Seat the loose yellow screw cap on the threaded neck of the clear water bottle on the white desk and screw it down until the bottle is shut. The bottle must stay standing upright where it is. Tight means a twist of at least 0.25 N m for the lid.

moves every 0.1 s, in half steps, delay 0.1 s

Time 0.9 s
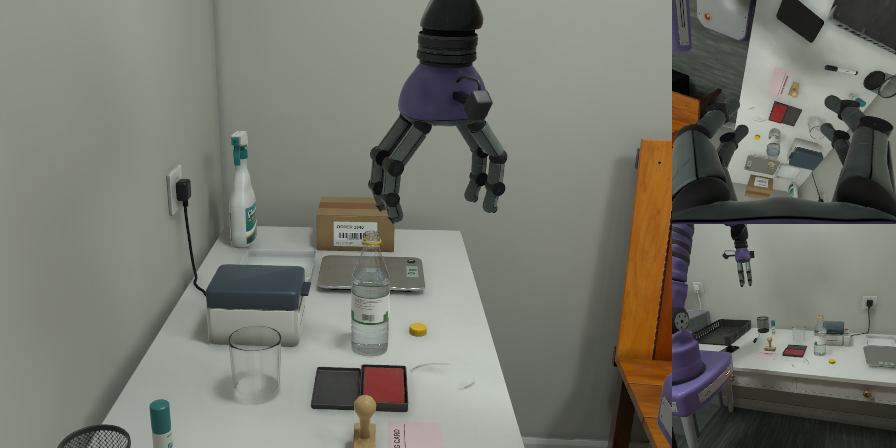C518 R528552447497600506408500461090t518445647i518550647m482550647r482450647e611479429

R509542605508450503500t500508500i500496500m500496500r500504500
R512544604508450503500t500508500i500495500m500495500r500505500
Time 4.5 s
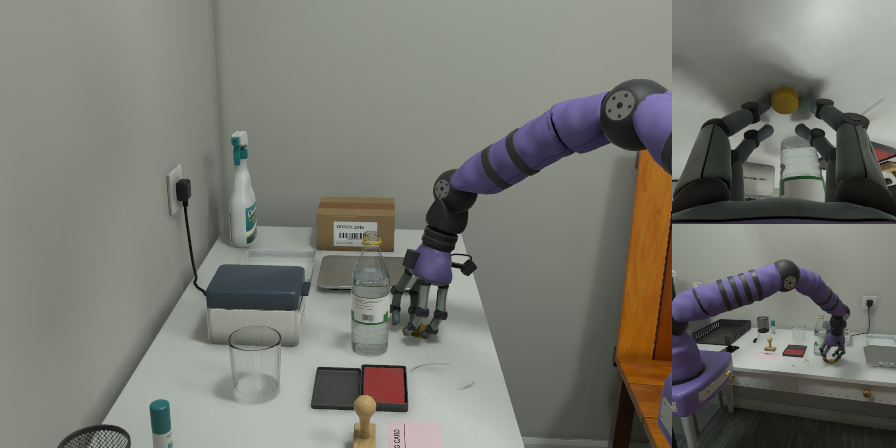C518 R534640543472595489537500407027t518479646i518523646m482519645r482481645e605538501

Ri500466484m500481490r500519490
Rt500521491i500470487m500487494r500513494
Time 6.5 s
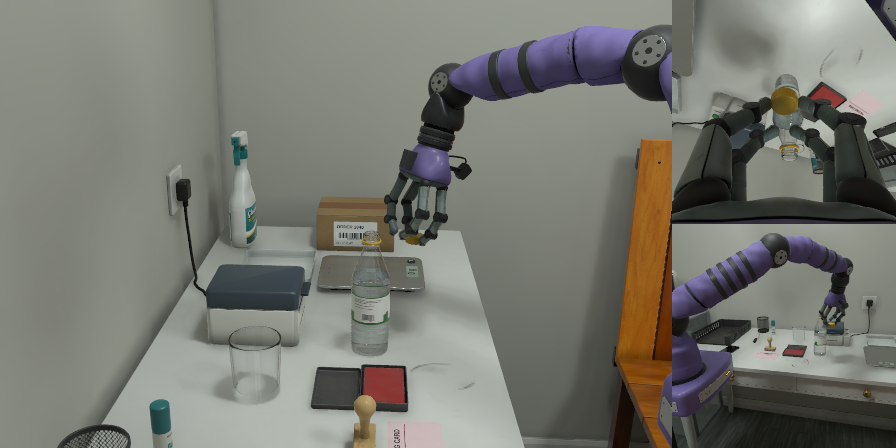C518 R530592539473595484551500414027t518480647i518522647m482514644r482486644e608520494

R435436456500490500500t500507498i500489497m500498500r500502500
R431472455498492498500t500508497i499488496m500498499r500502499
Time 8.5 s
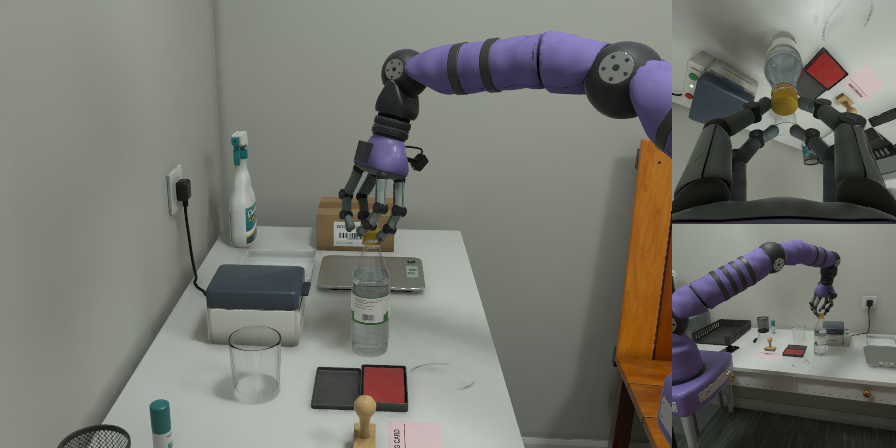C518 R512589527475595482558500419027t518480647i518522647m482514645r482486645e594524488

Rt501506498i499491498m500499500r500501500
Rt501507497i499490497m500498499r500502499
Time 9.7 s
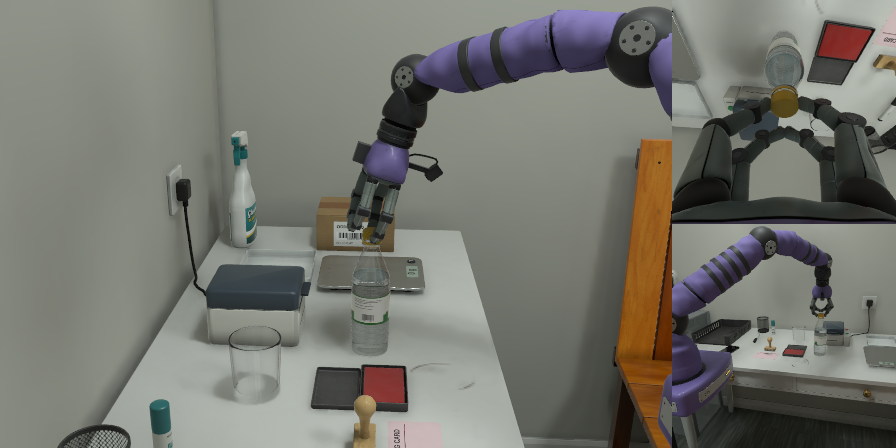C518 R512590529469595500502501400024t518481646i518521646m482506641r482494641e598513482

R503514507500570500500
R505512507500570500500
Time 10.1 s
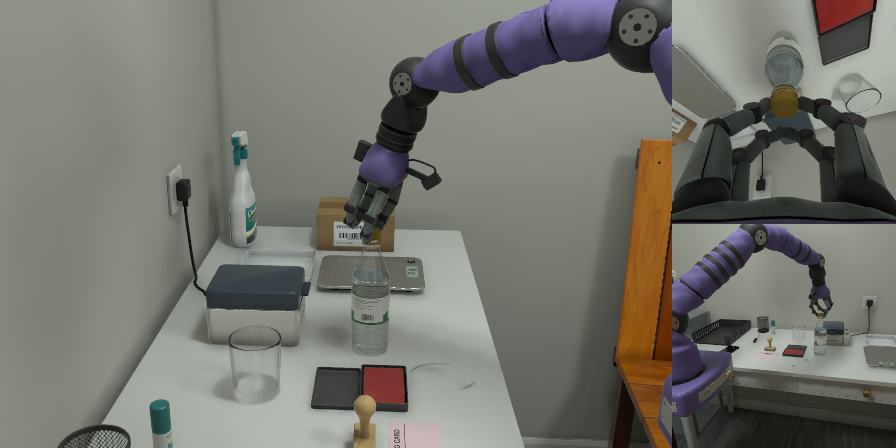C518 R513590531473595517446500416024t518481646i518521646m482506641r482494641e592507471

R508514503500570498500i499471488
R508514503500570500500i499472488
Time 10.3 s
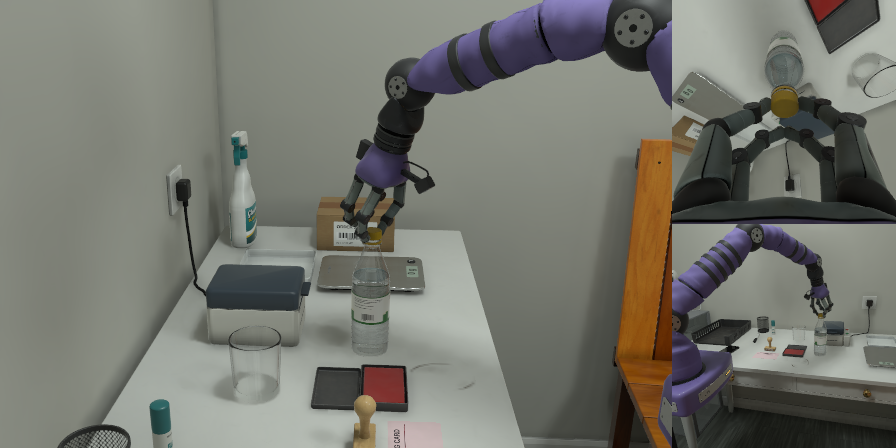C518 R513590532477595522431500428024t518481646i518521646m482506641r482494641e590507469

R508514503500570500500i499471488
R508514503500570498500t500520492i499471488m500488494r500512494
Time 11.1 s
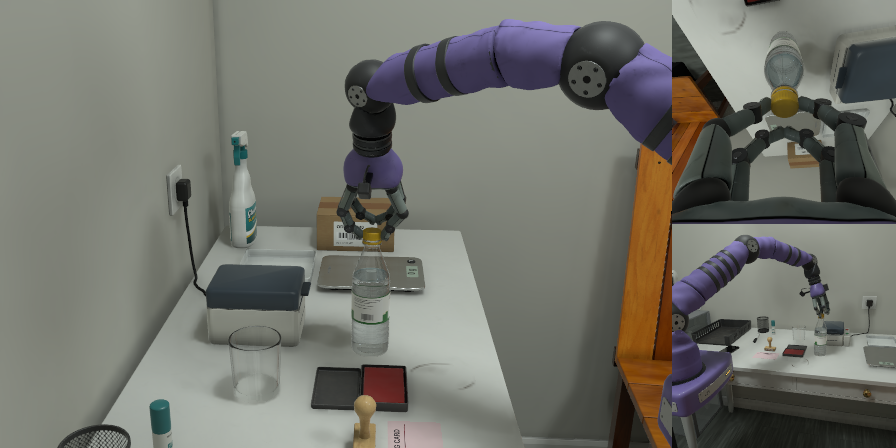C518 R517590533507595530403499524024t518481646i518521646m482505641r482494641e576518461

R507514497500556498500i498471488
R505514497500544498500i498471488
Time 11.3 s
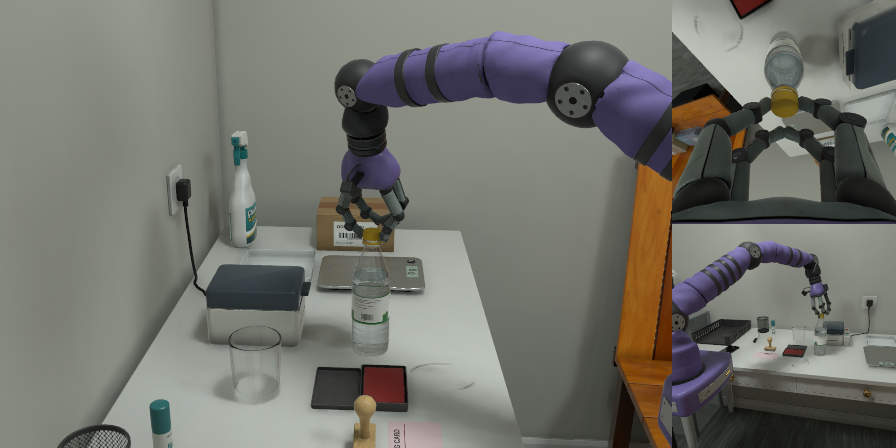C518 R518590532514595527412500548024t518481646i518521646m482505641r482494641e573524463

R503512496500524498500i498471488
R502512498500508498500i498471488
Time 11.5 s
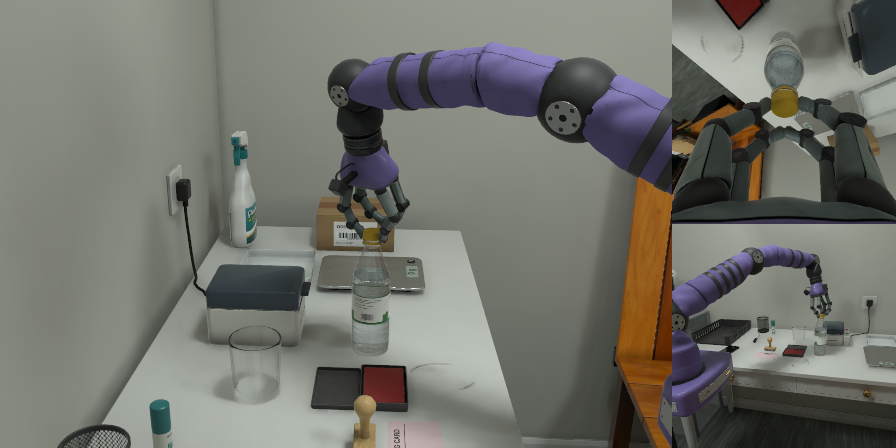C518 R518590532518595524421499562024t518481646i518521646m482505641r482494641e571528465

Ri498471488
Ri498471488
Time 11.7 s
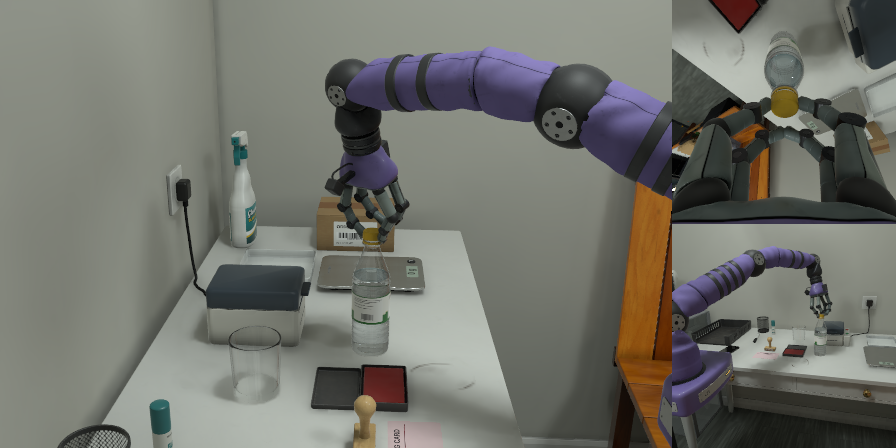C518 R518590532519595524423499564024t518481646i518521646m482505641r482494641e571529465

Rt500515494i499478492m500491496r500509496
R502504500t500505499i500492499m500497499r500503499
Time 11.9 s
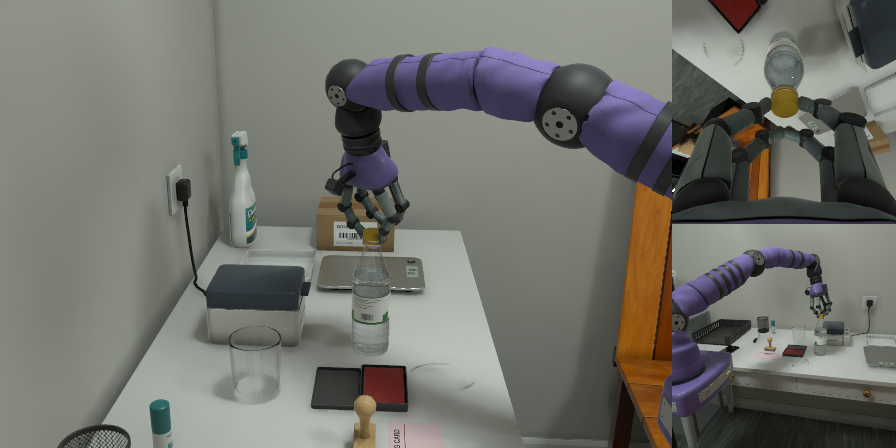C518 R518590532519595524424499564024t518481646i518521646m482506641r482494641e571529465

R502498500t500499500i500500501m500501500r500499500
R500498500t500499500i500501500m500501500r500499500
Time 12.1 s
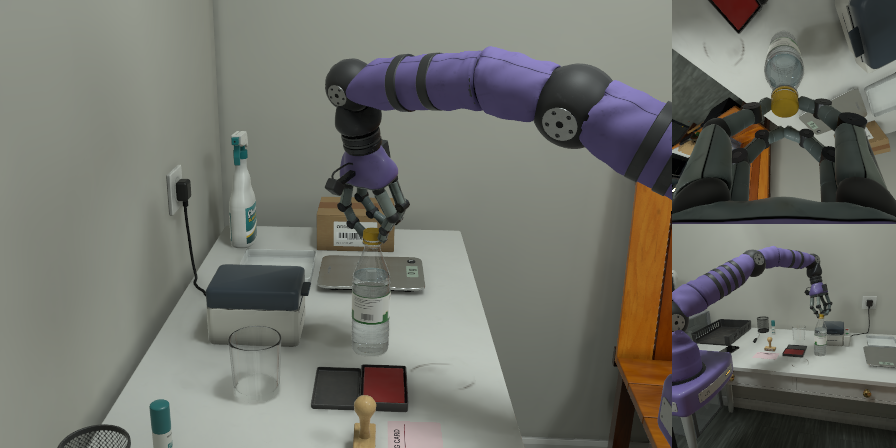C518 R519590532520595524424500564026t518480646i518522646m482506642r482494642e571529465

Rt500498500m500502500r500498500
Rt500498500i500501499m500502500r500498500
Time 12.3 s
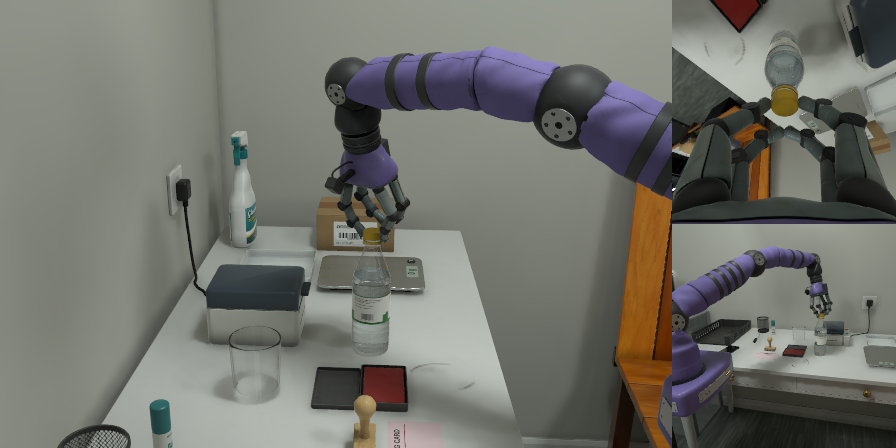C518 R519589532520595524424500564029t518479646i518524647m482507642r482493642e571529465

R502500500500498500500t500494500i500505500m500508501r500492501
R500498500500486500500t500493500i500509500m500516503r500484503
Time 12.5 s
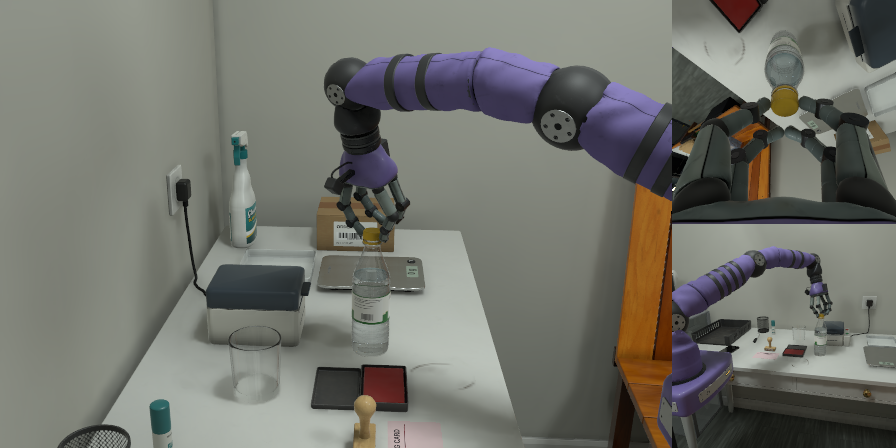C518 R518589532520595524424500564030t518478646i518524646m482508642r482492642e571530465

R498496500500470500500i500509500m500516504r500484504
R496494501500452500500i500503500m500513503r500487503
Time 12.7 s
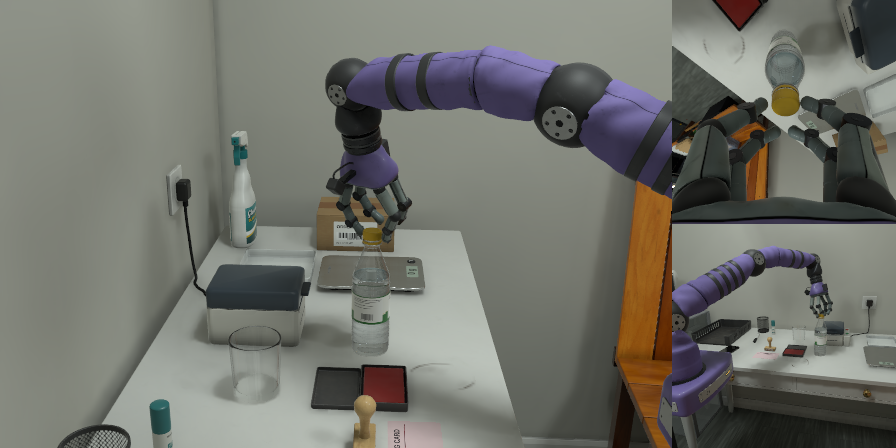C518 R518589532518595525419500558041t518472646i518530646m482518644r482482644e572526464

R493492503500438500500i500498500
R494492501500430500500m500504501r500496501e526446482
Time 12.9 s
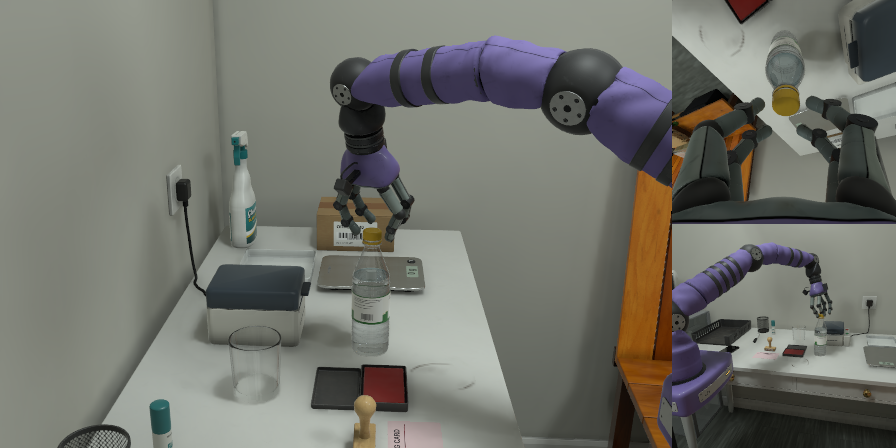C518 R518589532514595528411500546045t518471646i518533646m482524646r482476646e573523463

R494492501500424500500e530448489
R492494499500422500500e536452500
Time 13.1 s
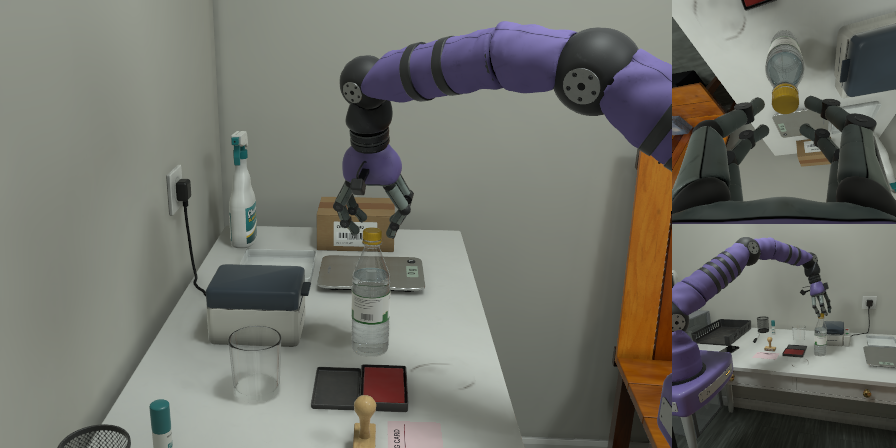C518 R517588533507595530402500521043t518471646i518530646m482527646r482473646e576517461

R492494501500422500500m500501500r500499500e538460513
R492494499498422502500e541468522
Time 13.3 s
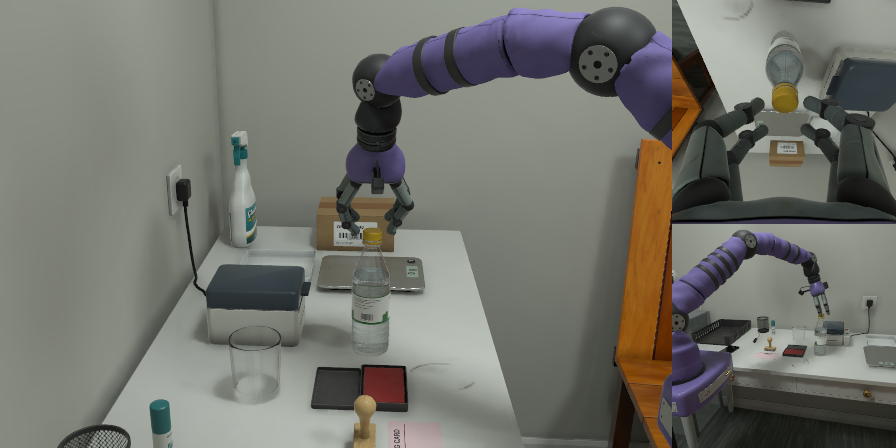C518 R516588533498595531400500491043t518471646i518530646m482528647r482472647e580512461

R494496497498422500500
R494498497500422500500
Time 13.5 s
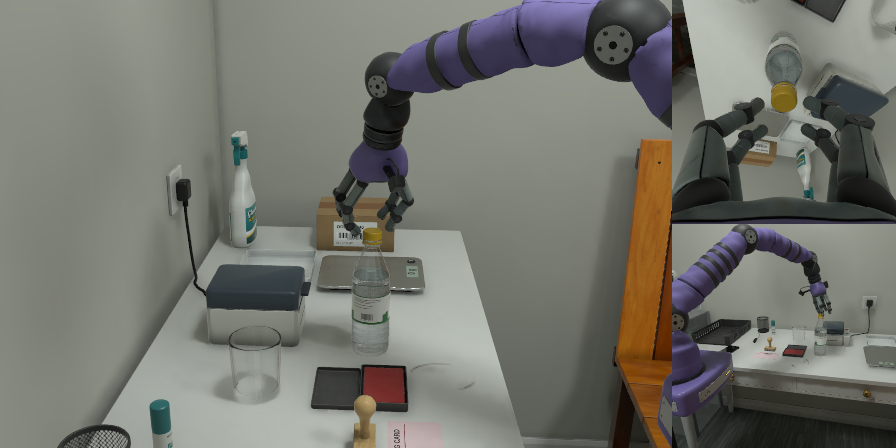C518 R514587532488595528408500461043t518471646i518530646m482529647r482471647e584508463

R493498495500422502500
R495498495500422500500
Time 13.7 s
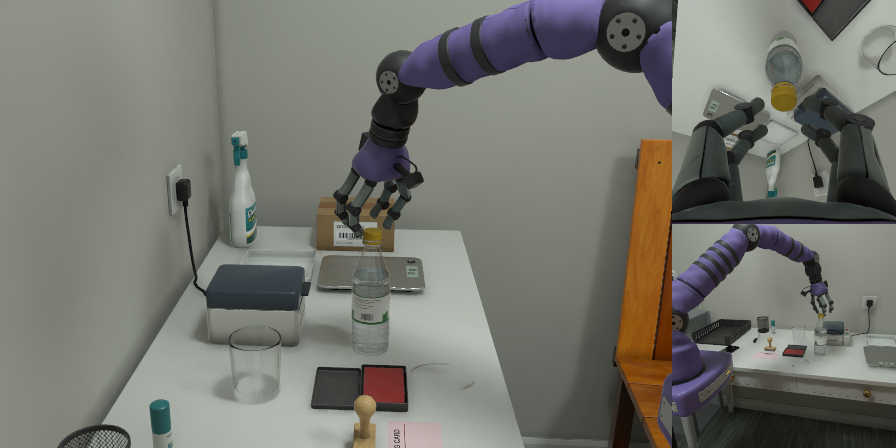C518 R514587532481595524423500436043t518471646i518529646m482529647r482471647e588506467

R497498495500422500500
R497500495500432500500
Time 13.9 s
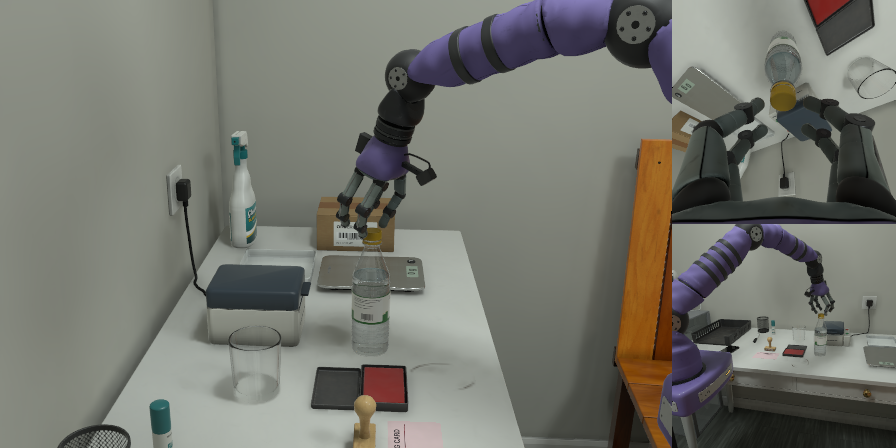C518 R513587531474595517446501416043t518471646i518529646m482529647r482471647e592506471

R499500496498446502500
R499500496498460502500
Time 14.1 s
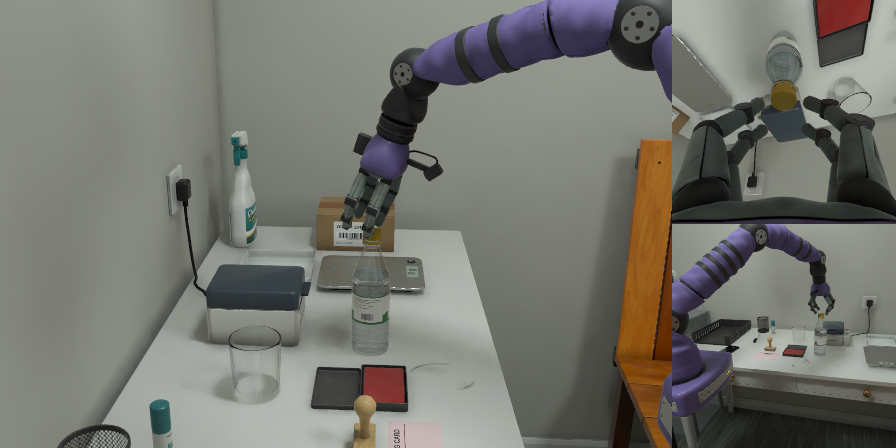C518 R512587530471595510470501405043t518471646i518529646m482529647r482471647e595508476

R500500498500472500500
hold
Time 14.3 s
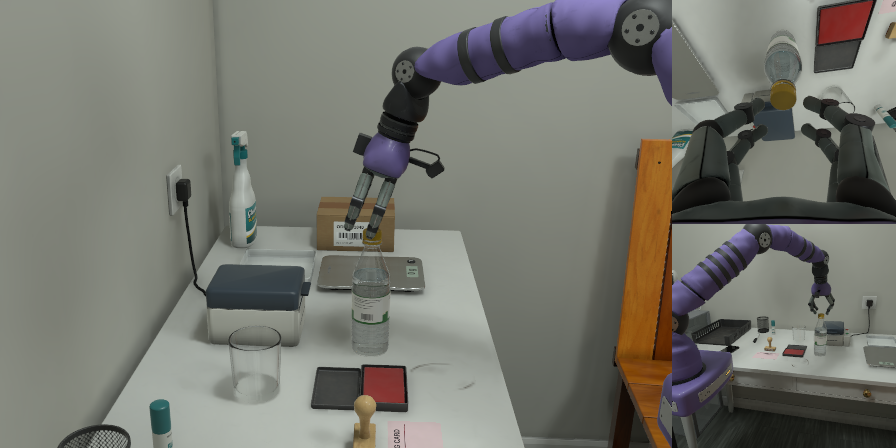C518 R512587530469595504486500401042t518471646i518529646m482529647r482471647e597509479

R500500498500496500500
hold
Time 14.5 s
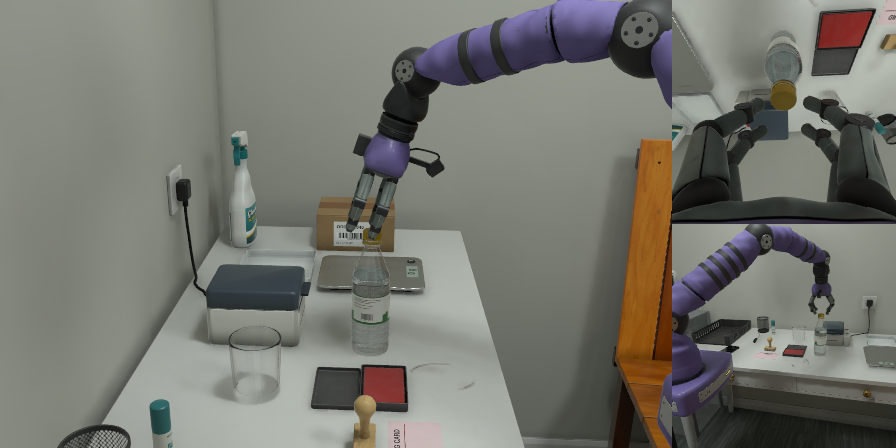C518 R512587530469595503492500400042t518471646i518529646m482529647r482471647e597510479

hold
hold
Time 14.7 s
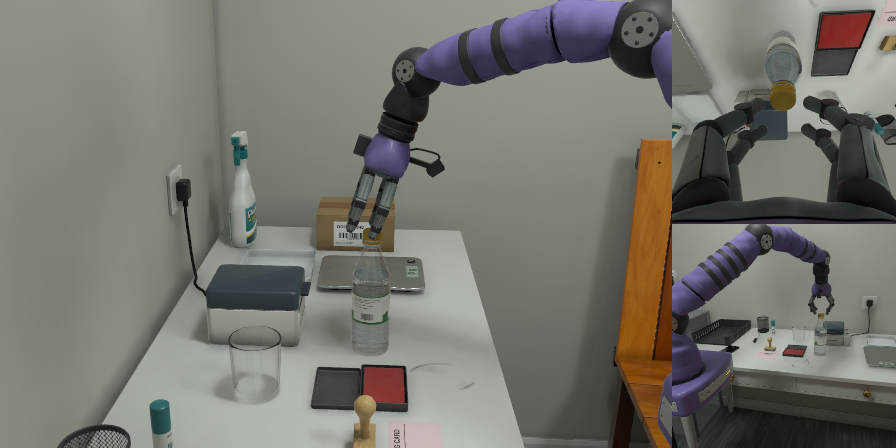C518 R512587529469595502492500400042t518471646i518529646m482529647r482471647e597510480

R500498500t501505500i500495500m500494500r500506500
R498498500t501511500i500489500m500489500r500511500
Rt500512500i500489500m500488500r500512500
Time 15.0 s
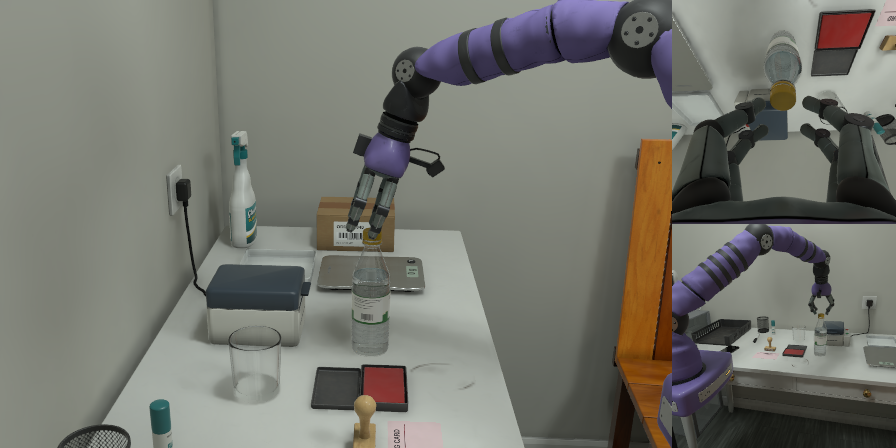C518 R512587529469595502492500400037t518474646i518527646m482526647r482474647e597510480

Rt500504500i500495500m500496500r500504500
Rt500503498i500494497m500494497r500506497
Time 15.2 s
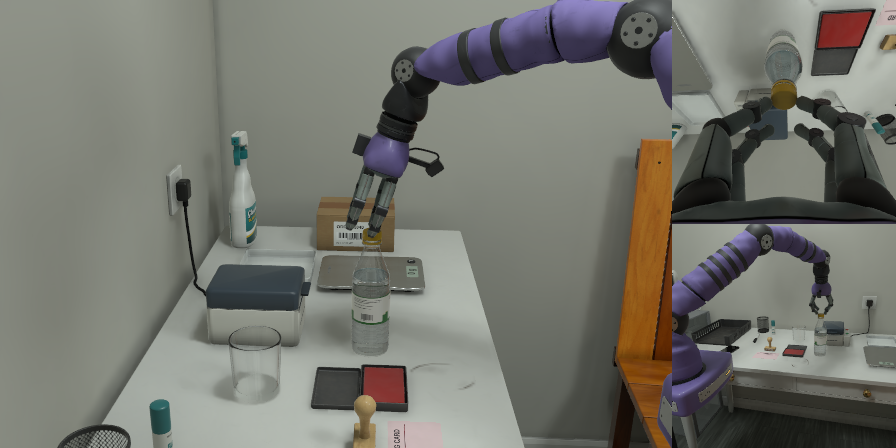C518 R512587529469595503492500400025t518480647i518521647m482519647r482481647e597510479

Ri500494497
R500500500t500508498i500491498m500492498r500508498
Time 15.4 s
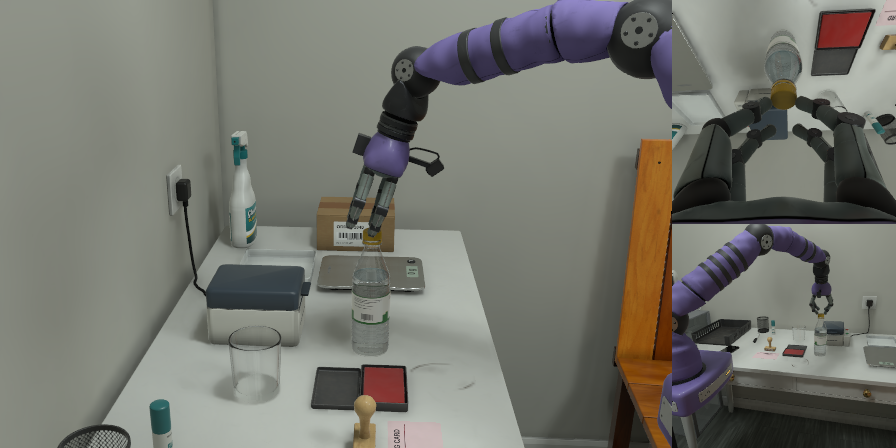C518 R512587529469595503492500400023t519480646i518519645m482515645r482485645e597510479

R500498500i500494499
Ri500493499
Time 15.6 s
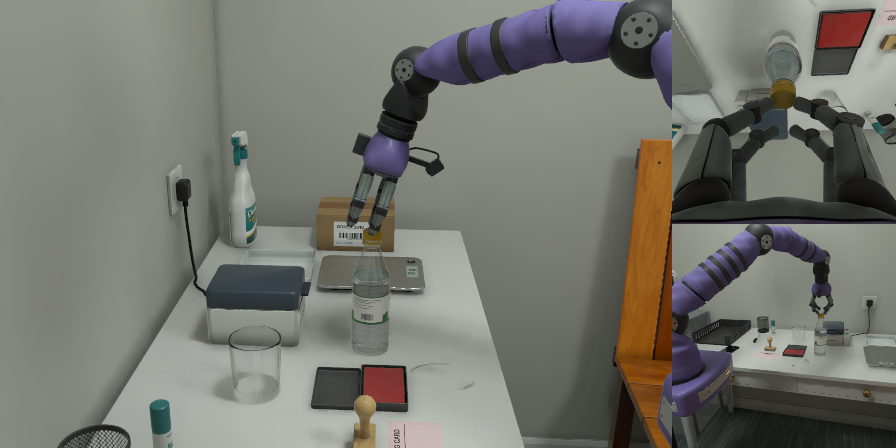C518 R512586529469595503492500400018t519483645i518517645m482513644r482487644e597510479

R500500500t500504499i500493498m500497499r500503499
Ri500492498m500497499r500503499
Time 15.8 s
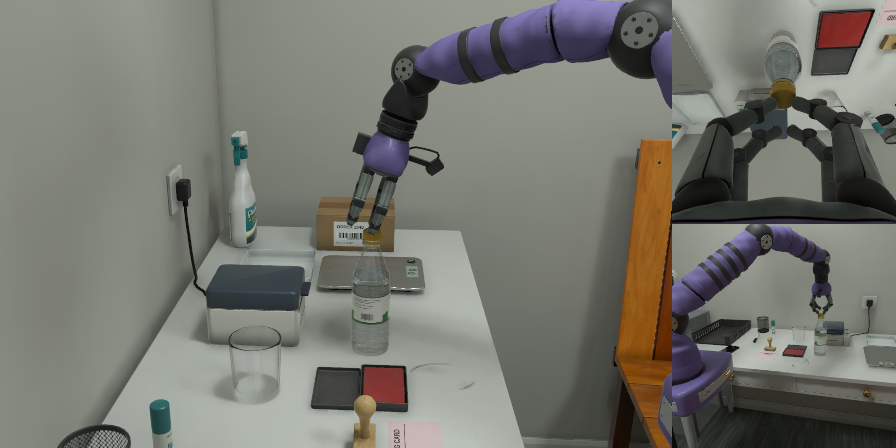C518 R512586529469595502492500400016t518485645i518517645m482510644r482490644e597510479

Rt500505498i500491497m500496498r500504498
R500502500t500506497i500489496m500496498r500504498
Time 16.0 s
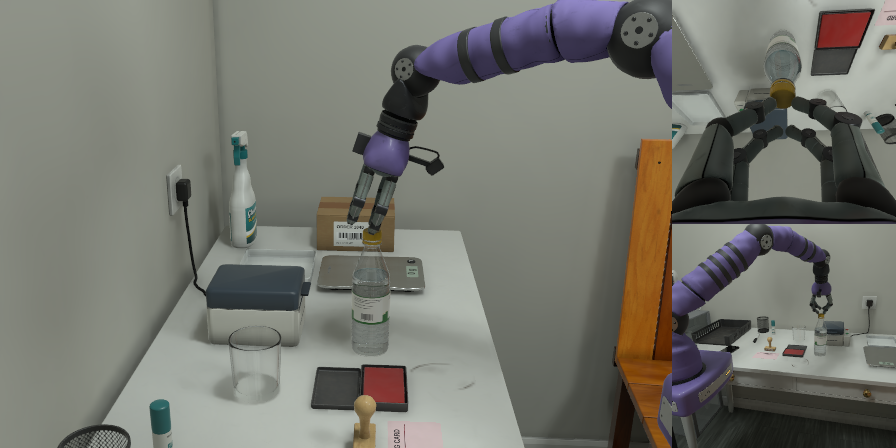C518 R512586529469595502492500400016t518485645i518516646m482507643r482493643e597510479

R500506500t500507497i500488495m500496498r500505498
R500510500t500508497i500487495m500495498r500505498
R500514500t500509497i500486495m500494498r500506498
R500518500500504500500t500510496i500484494m500493497r500506497
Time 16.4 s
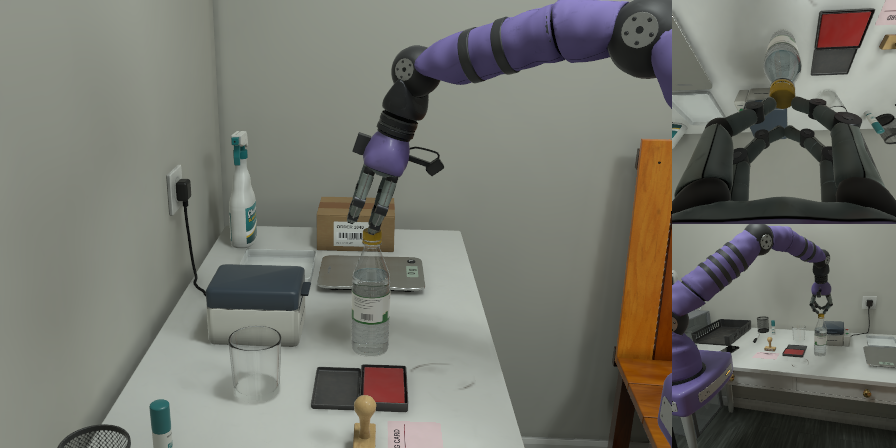C518 R512586529469595503492500400016t518484645i518516645m482507642r482494642e597510479

R500522502500516500500t500511495i500483493m500492496r500508496
R501524504498530500500t500512495i500482493m500491496r500509496
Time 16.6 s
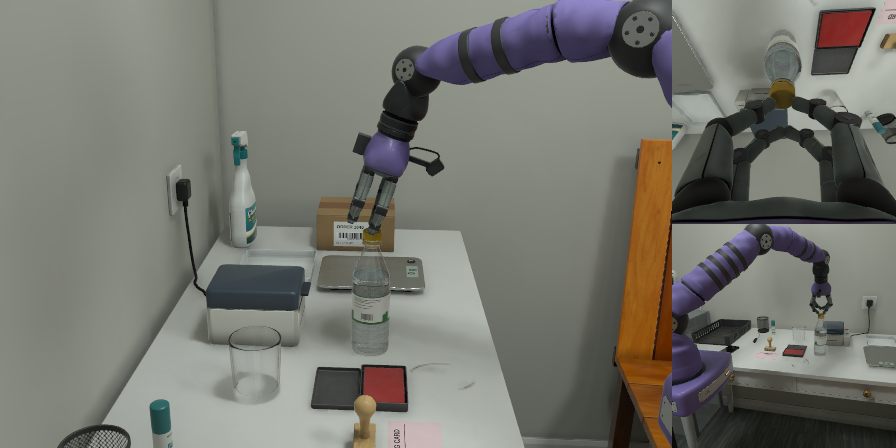C518 R512586529469595503491500400016t518484645i518516645m482506642r482494642e597510479

R501524506498546500500t500513495i500481492m500490495r500510495
R503524507500560500500t500514495i500480492m500489495r500511495
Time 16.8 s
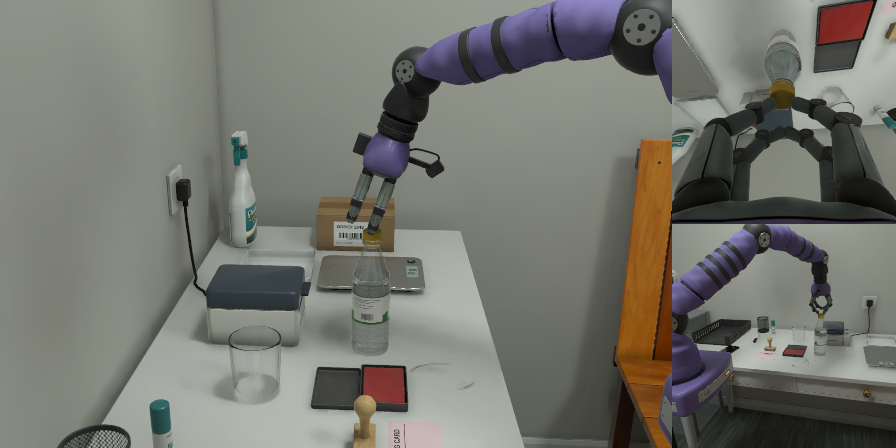C518 R512586530469595507480500402016t518484645i518516645m482506642r482494642e596509478

R503524507500568498500t501515494i500478491m500488494r500512494
R505524507498570498500t501516493i500478490m500487493
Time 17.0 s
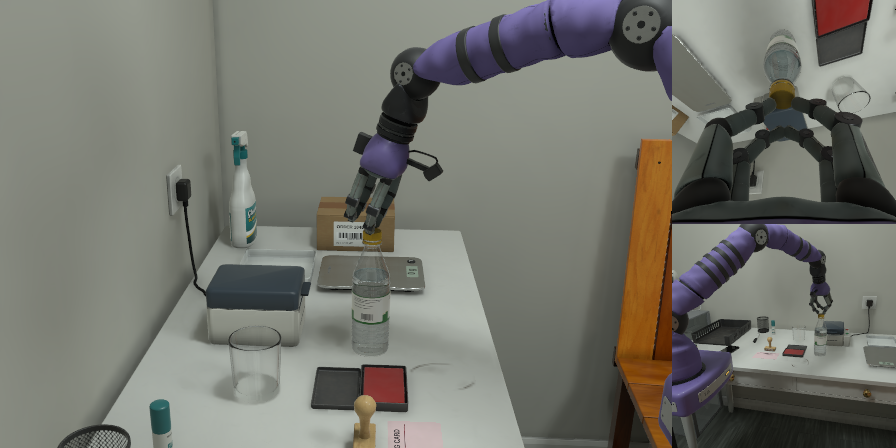C518 R512586531472595515453500412016t518484645i518516645m482506642r482494642e593507472

R505524507498570500500t501516494m500488494e462506461
R507526505500570500500
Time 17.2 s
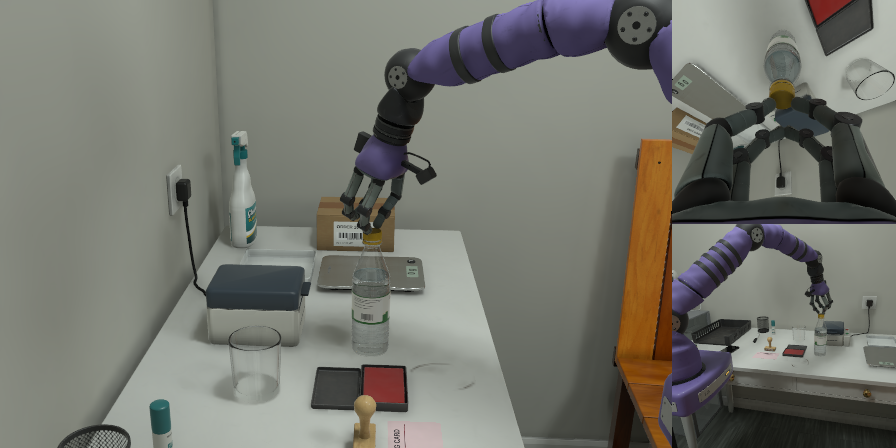C518 R513586531476595520437500423016t518484645i518516645m482506642r482494642e591507470

R507530505500570500500
R508536503500568500500
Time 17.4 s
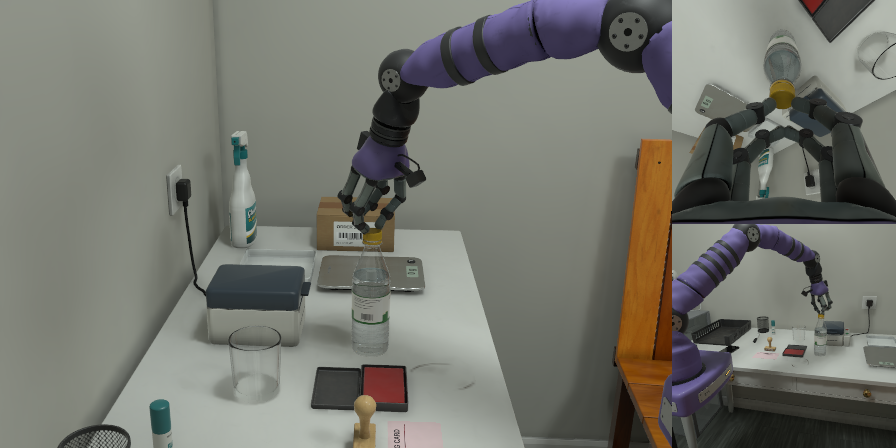C518 R514586532483595527415500447016t518485645i518516645m482506642r482494642e585508464

R508542503500568498500
R508546501498570498500t501514494i500478491m500489494r500511494
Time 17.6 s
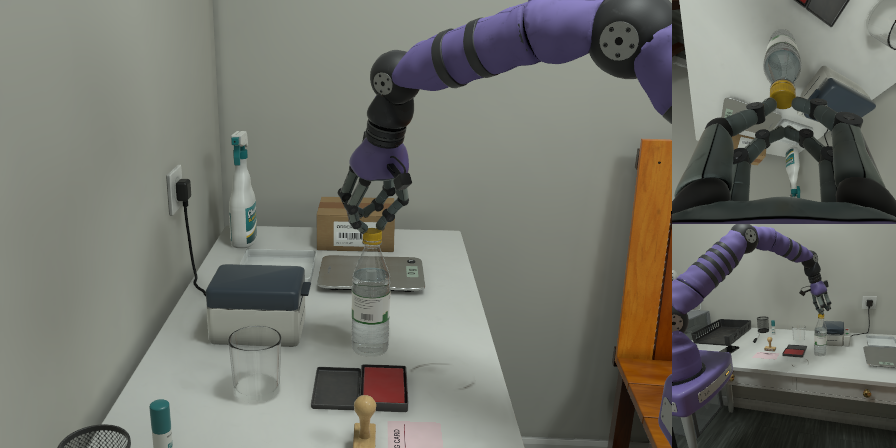C518 R514587533488595529407499465016t518485645i518517645m482506642r482494642e584509463

R508546501498570498500
R506546499498568498500
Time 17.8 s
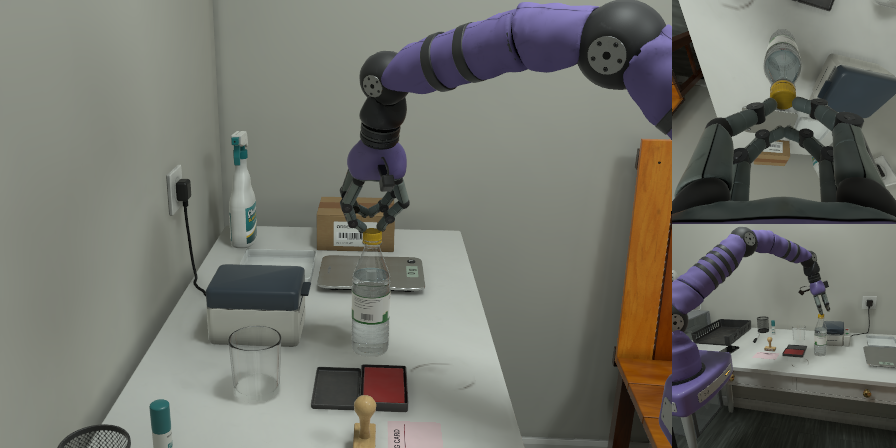C518 R515587533496595531401499490016t518485645i518517645m482506642r482494642e580512461

R504546499500556498500t501515494i500475490m500486493r500513493
R504546499501542496500t501517493i500474489m500485492r500515492
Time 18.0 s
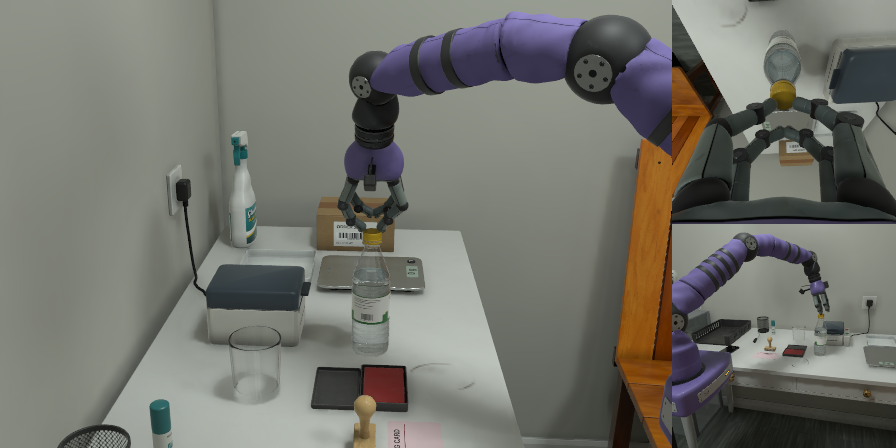C518 R516587533505595530402499520016t517485644i518517644m482506642r482495642e575518461

R504546499499536496500i500473489
R504546501499536496500
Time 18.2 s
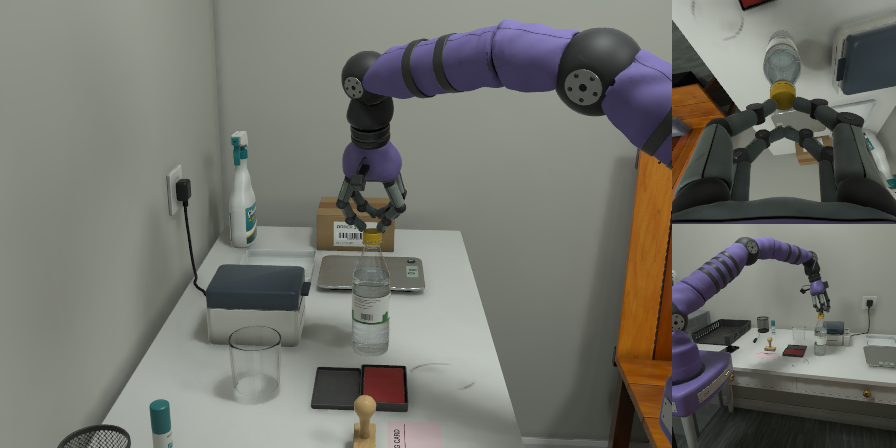C518 R517587533508595530405499531016t517485644i518517644m482505642r482495642e574519461

R502544500501534496500
R502544500501528496500
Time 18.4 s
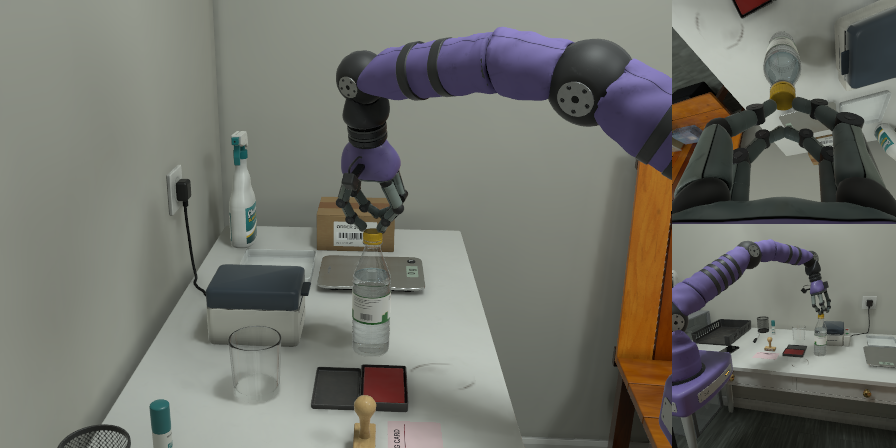C518 R517587532512595528409499542016t516485645i518517644m482505642r482495642e573523463

R502544500501516496500
hold
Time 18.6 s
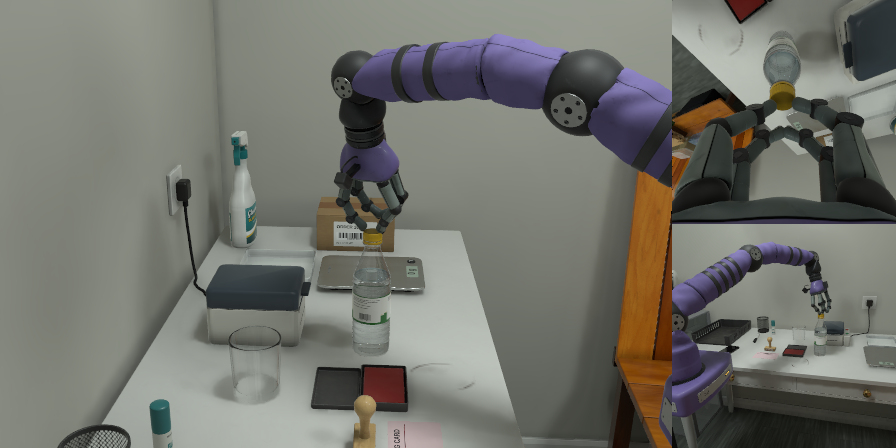C518 R518587532515595527414499551016t516485645i518517644m482505642r482495642e572525463

hold
R500532502t502517493i500474489
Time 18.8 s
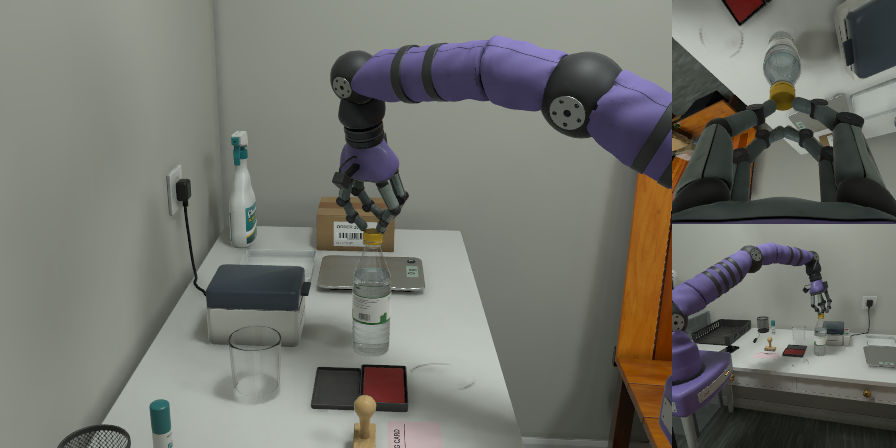C518 R518587532515595527415499553016t516485645i518517644m482505642r482495642e572526463

R500518502t502508497i500486495m500497498r500503498
R502506502500504498500t502488501i500508501m500519504r500481504
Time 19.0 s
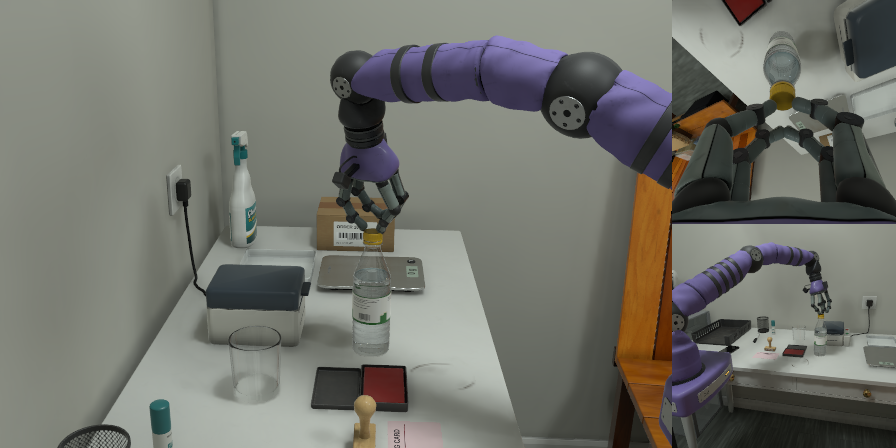C518 R518587532515595526415499553016t516485645i518516644m482505642r482495642e572526464

R502492500t502474502i500525503m500535505r500465505
R500482500t501471502i500529503m500535504r500465504
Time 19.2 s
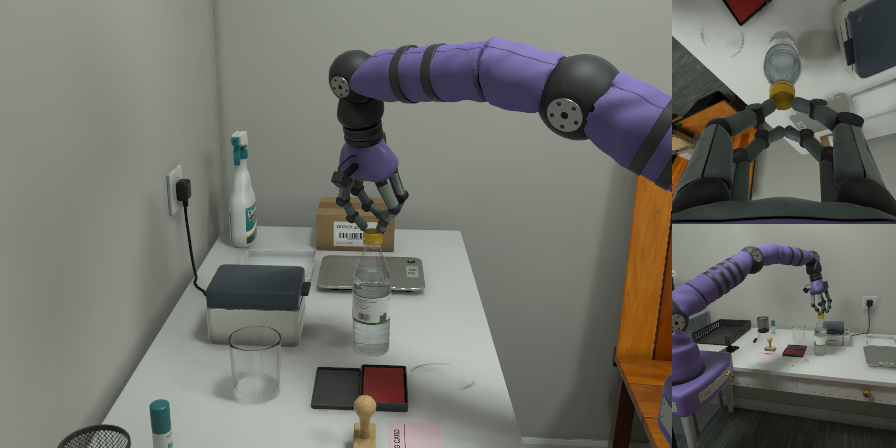C518 R518587532516595526415500553016t517484645i518516644m482508643r482492643e572526464

R500476498t501478500i500521501m500522501
R512470492t501494500i500508500
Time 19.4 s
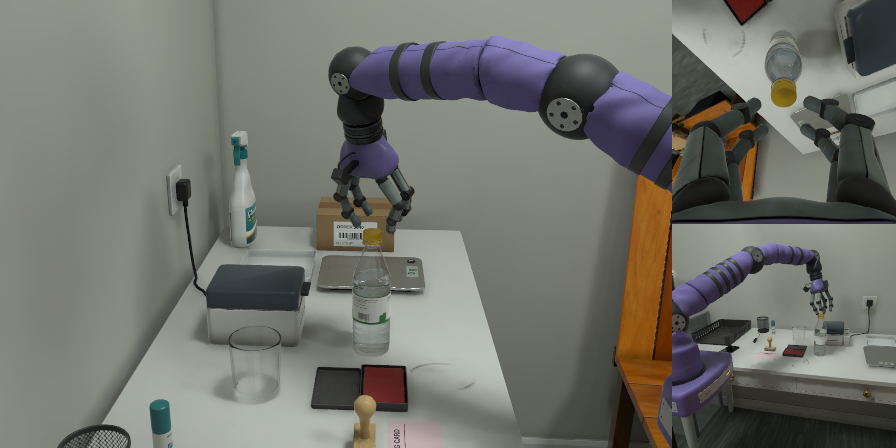C518 R518585532516595526416500554057t518462647i518535647m482534647r482466647e572526464

R524462480
R538448468t500503500r500499500
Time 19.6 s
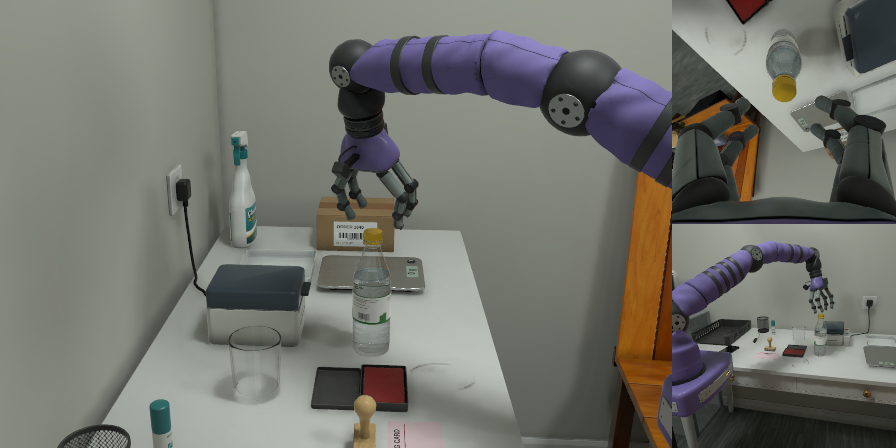C518 R519582532517595526416500554073t518454646i518543647m482542647r482458647e573523463

R546440461
R546444461
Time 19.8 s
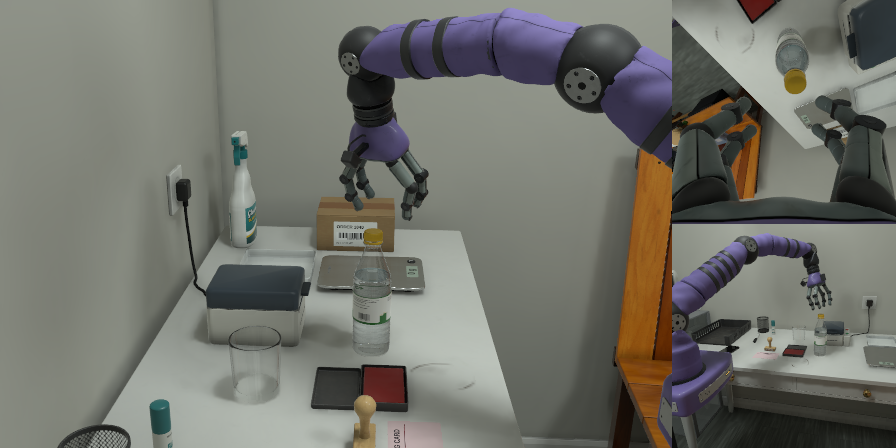C518 R523576528516595526416500554071t519456647i518543647m482542647r482457647e576515458

R541454467e530446459
R529466475e520464469
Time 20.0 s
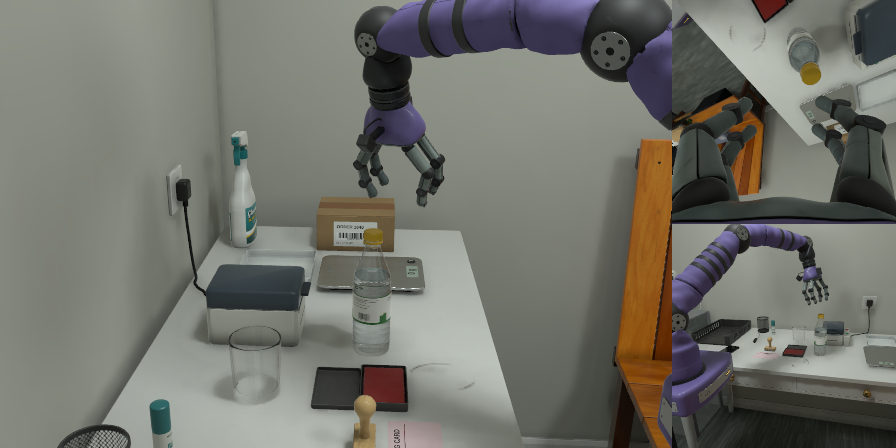C518 R528570524516595526416499554070t518457646i518543647m482542647r482457647e581506453

R520478481
R512490492
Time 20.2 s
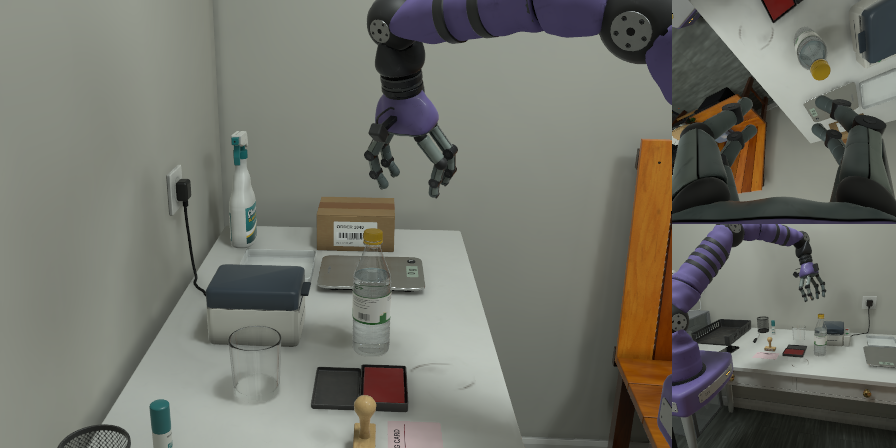C518 R531566521516595526416499554070t518457646i518543647m482542647r482457647e583502449

hold
hold
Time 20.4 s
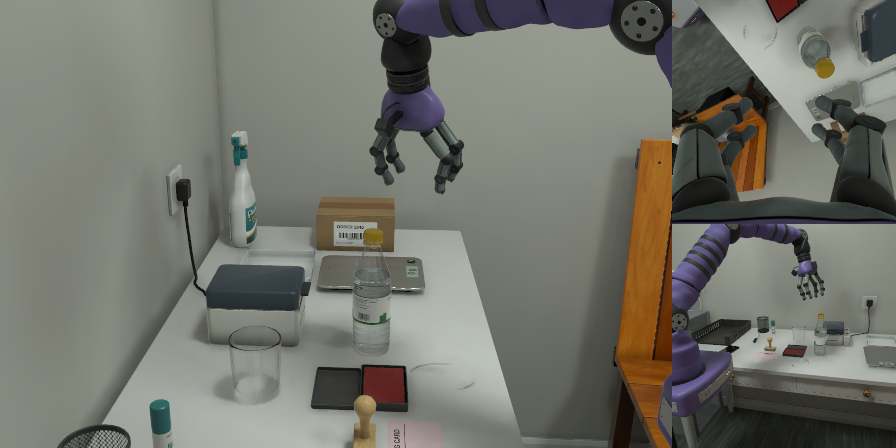C518 R533565520516595526416499554070t518457646i518543647m482542647r482457647e585500448

R500500500
hold
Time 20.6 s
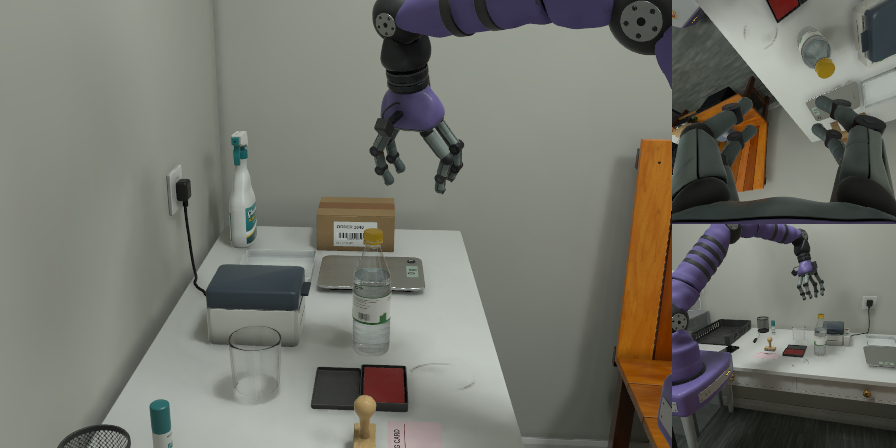C518 R533565520516595526416500554070t518457646i518543647m482542647r482457647e584500448

hold
hold
